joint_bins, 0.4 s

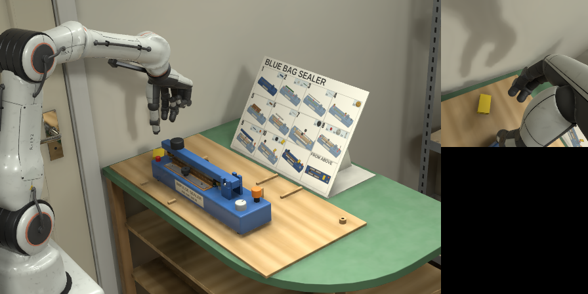R joints -21 10 101 11 42 -37, 606 288 157, -7 7 -100, 82 57 -2, 68, tips 21 22 177, 34 111 178, 9 111 178, -14 57 94, -30 56 84. Torso joints 457. Base. Camera -321 -1293 960, 52 73 -44, 80 -60 -5

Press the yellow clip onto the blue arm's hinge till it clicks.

126 178 95 175 155 31 128 128 128 128 128 128 128 128 128 128 128 128 128 128 128 128 128 128 128 128
